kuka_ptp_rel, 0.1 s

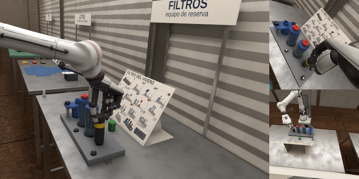R joints 18 -4 105 13 68 -78, 562 -47 157, -3 0 -100, 87 50 -3, 34, tips 21 36 177, 34 93 178, 9 91 178, -14 61 80, -31 59 73. Torso joints 378. Base. Camera 262 -720 507, 53 79 -29, 84 -53 9

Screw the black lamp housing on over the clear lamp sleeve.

PTP_REL {A1 -0.01, A2 0.02, A3 0.30, A4 0.22, A5 -0.35, A6 -0.08}
GRIP(18.9)
